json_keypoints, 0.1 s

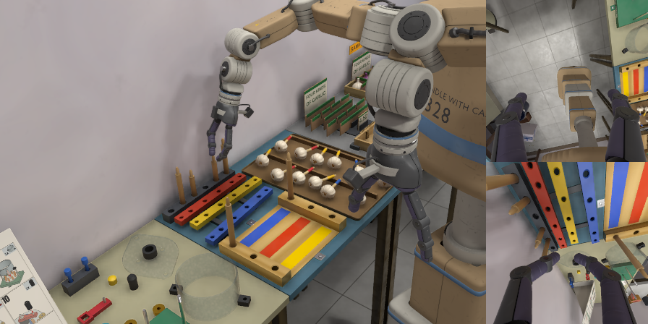R 307 -608 191, 39 2 -92, 4 100 4, 22, tips 0 -19 146, 0 19 146. L 399 92 430, 0 0 -100, 0 -100 0, 126, tips 0 75 146, 0 -74 147. Base. Camera 917 537 994, -43 -72 -54, -82 56 -8
{"right": {"points": [260.0, -610.1, 301.2, 305.8, -628.7, 189.8, 307.7, -587.0, 191.5], "thumb": [0.0, -19.4, 146.3], "index": [0.0, 19.0, 146.2]}, "left": {"points": [399.1, 91.8, 549.6, 399.0, 18.9, 429.5, 399.0, 165.0, 429.7], "thumb": [0.0, 74.6, 146.0], "index": [0.0, -74.0, 146.6]}, "base": [0.0, 0.0, 0.000]}

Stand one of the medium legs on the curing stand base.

{"right": {"points": [303.4, -628.7, 290.1, 340.5, -658.2, 177.8, 351.6, -617.6, 178.7], "index": [0.0, 18.4, 145.6]}, "left": {"points": [399.4, 91.6, 549.4, 399.1, 18.9, 429.2, 399.2, 165.0, 429.6]}}
